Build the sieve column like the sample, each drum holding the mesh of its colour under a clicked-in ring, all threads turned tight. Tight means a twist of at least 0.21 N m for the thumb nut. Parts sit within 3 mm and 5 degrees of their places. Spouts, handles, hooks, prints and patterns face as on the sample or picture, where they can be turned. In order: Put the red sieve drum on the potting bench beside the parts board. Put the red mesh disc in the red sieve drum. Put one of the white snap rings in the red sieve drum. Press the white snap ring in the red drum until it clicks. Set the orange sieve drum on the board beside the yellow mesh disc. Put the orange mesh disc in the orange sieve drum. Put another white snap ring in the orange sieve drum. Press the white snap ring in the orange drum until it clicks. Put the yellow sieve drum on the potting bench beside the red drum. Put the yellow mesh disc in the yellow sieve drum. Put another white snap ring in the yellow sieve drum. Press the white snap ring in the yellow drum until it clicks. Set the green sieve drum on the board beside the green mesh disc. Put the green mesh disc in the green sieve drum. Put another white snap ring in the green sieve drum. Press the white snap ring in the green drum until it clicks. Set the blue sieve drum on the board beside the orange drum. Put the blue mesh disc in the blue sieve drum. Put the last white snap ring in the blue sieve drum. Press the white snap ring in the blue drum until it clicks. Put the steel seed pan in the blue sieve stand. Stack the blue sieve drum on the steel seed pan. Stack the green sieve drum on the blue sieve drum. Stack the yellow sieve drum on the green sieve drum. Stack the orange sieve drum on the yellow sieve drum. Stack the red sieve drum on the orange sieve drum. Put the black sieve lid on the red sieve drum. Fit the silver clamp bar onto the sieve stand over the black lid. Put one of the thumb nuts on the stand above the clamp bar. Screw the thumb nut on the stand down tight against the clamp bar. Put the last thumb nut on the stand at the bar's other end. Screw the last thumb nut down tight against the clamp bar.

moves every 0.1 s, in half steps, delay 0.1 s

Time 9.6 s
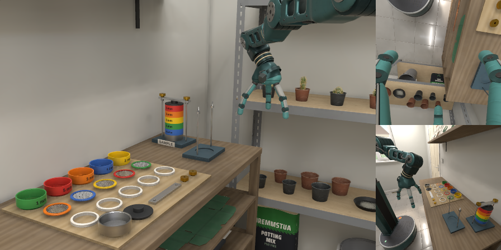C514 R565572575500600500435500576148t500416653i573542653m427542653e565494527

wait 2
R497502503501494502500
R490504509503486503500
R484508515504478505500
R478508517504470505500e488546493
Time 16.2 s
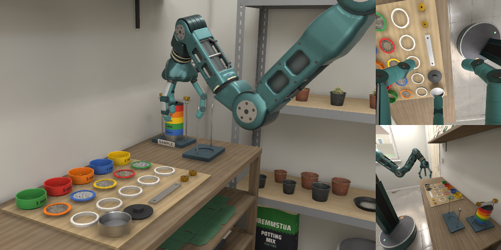C514 R497564528501600500538500408091t500446653i547527653m454527653e540550479

B500500436
B500500446
B500500460
B500500477
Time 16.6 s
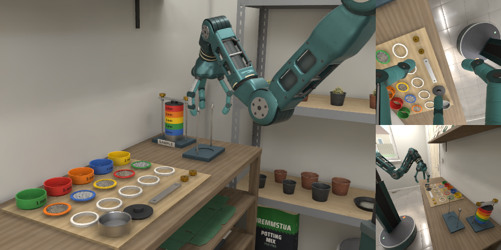C514 R517563544500600500522500402091t500446653i547527653m454527653e551550488

R498500499 B502500493
R495500497 B510500500
B523500502
B537500501
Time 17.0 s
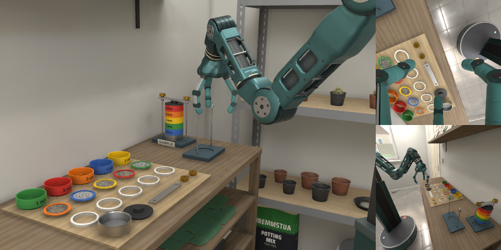C514 R519563547500600500519500402091t500446653i547527653m454527653e553550491

B548500501
R498506513498500501500 B556500501
B562500501
B565500501
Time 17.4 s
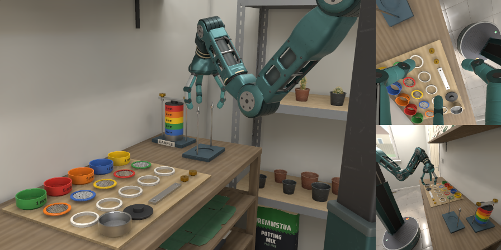C514 R512564567500600500519500402091t500446653i547527653m454527653e547550509

B566500501
B563500501
B559500500
B551500500
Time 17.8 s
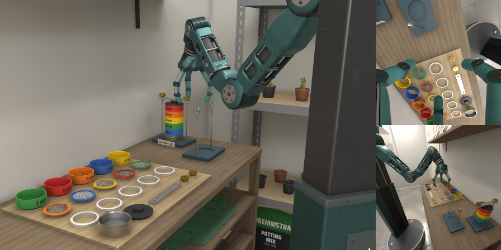C514 R503563593500600500520500402091t500446653i547527653m454527653e538550535

B541500500
B530500501
B517500500
B506500502
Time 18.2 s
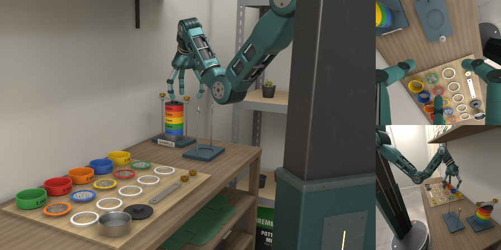C514 R497564609500600499520499402091t500446653i547527653m454527653e532550552

B500500509
B499500522
R499500498 B499500535
R496502501 B500500546
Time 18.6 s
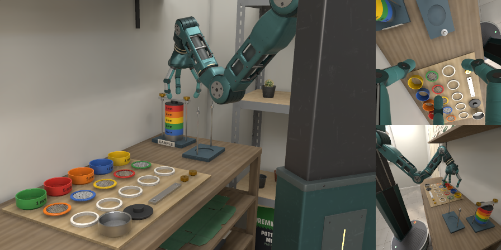C514 R493563605500600500523500403091t500446653i547527653m454527653e530550552

B500500555
R496500499 B500500564
B500500571
B500500576
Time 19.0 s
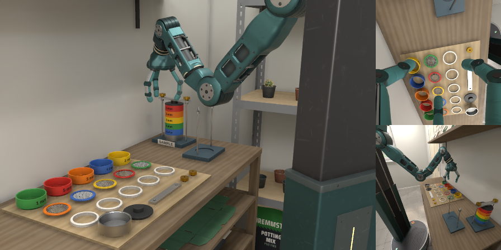C514 R475564590500600500539500408091t500446653i547527653m454527653e521550544

B500500579
B500500581
B500500581
B500500579
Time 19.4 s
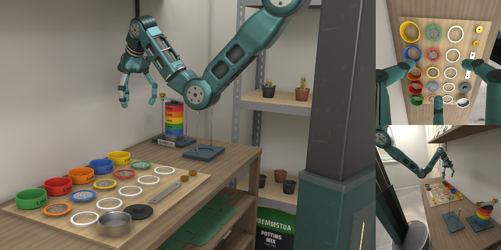C514 R455563565500600500559500420091t500446653i547527653m454527653e511550531

B500500574
B500500567
B500500559
B500500550
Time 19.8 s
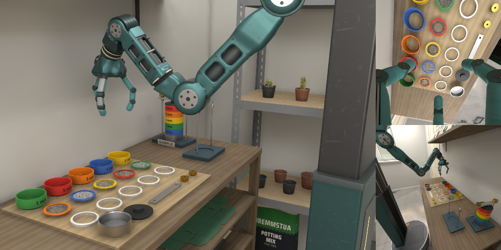C514 R442563538500600500575500434091t500446653i547527653m454527653e503550517

B500500540
R501500504 B500500528
B500500515
R501500504
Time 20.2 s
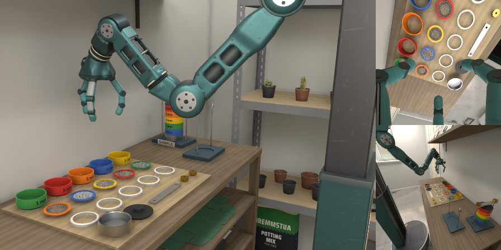C514 R438563524500600500582500442091t500446653i547527653m454527653e501550508

hold
hold
hold
hold
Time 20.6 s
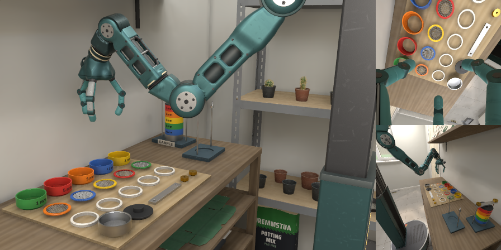C514 R438563524500600500582500442091t500446653i547527653m454527653e501550508

hold
R500502500
R500510500e500510500
R500522500e500524500
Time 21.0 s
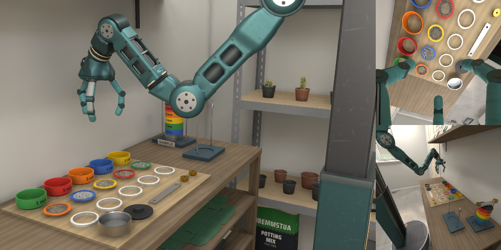C514 R438564524500600500582500442091t500446653i547527653m454527653e501550508

R500534500e500536500
R500544500e502542499
R500554500e506548500
R500552500e504546499
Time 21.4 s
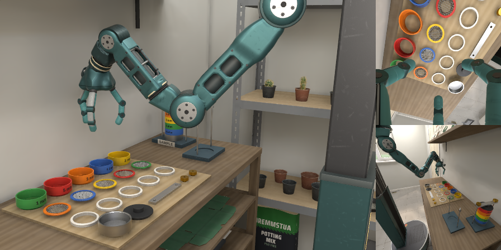C514 R438572524500600500582500442091t500446653i547527653m454527653e501557508

R500544500e500544500
R500542500e500544500
R500540500e500542500
R500542500e500542500
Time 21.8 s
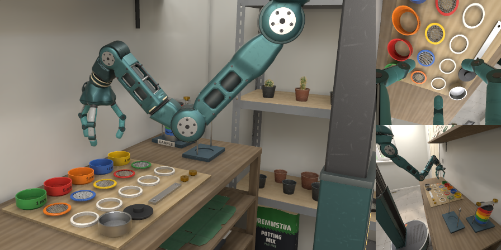C514 R438582524500600500582500442091t500446653i547527653m454527653e502566508

R500542500e500542500
R500540500e498542501
R500542500e500542500
R500542500e500542500
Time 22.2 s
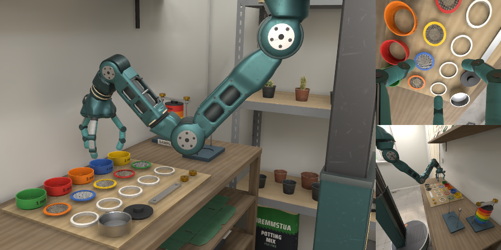C514 R438591524500600500582500442091t500446653i547527653m454527653e502575508

R500540500e500542500
R500540500e498542501
R500544500e500544500
R500542500e500544500
